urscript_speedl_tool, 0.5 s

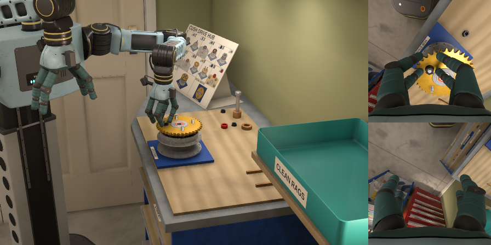R -277 413 1046, 0 100 0, 72 0 69, 112, tips 19 -66 131, 19 66 131, -19 66 131, -19 -66 131. L -73 648 1458, -6 100 4, 61 0 79, 23, tips 19 20 131, 19 -20 131, -19 -21 131, -19 20 131. Base. Camera 785, 0 41 91, 100 0 0

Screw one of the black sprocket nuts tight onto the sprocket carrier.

speedl(in_tool([0.000, 0.000, 0.000, 0.00, 0.00, 0.00]), a=5) # right
rq_move(0) # right
set_thumb([0.000, 0.000, 0.000]) # right
set_index([0.000, 0.000, 0.000]) # right
set_middle([0.000, 0.000, 0.000]) # right
set_ring([0.000, 0.000, 0.000]) # right
speedl(in_tool([-0.005, 0.018, 0.000, -0.06, 0.01, 0.96]), a=5) # left
rq_move(245) # left
set_thumb([0.000, -0.014, 0.000]) # left
set_index([0.000, 0.014, 0.000]) # left
set_middle([0.000, 0.011, 0.000]) # left
set_ring([0.000, -0.005, 0.000]) # left
set_base([0.000, 0.000, 0.000])
